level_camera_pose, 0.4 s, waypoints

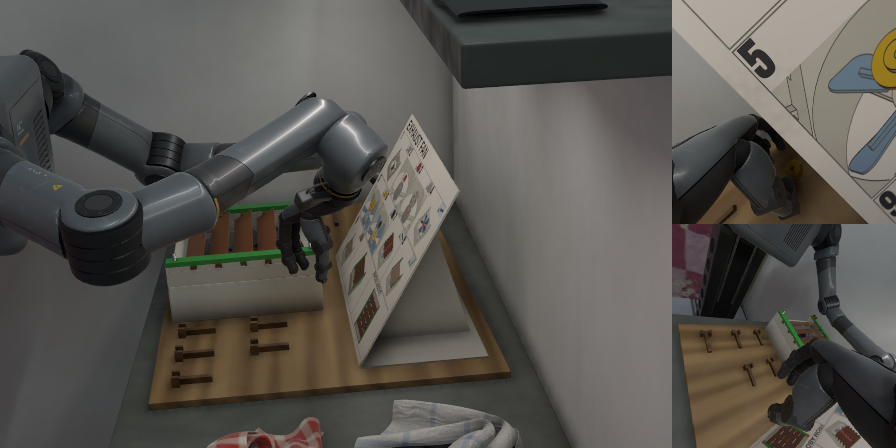R -71 578 1338, 3 100 3, -64 0 77, 37, tips 17 20 124, 26 74 125, 6 74 124, -13 40 66. L 90 707 1779, -2 100 1, -100 -2 5, 23, tips 17 -19 107, 26 -74 109, 6 -44 75, -13 -41 67. Base. Camera 741, -2 36 93, 100 5 0
R482645584503600503436500577037t500500500i500500500m500500500r500500500 L523677695498600501400498505023t500500500i500500500m500500500r500500500 B500500500

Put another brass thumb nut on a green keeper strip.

R482645585502600502436500577037 L522683695498600501400498505023r500500499
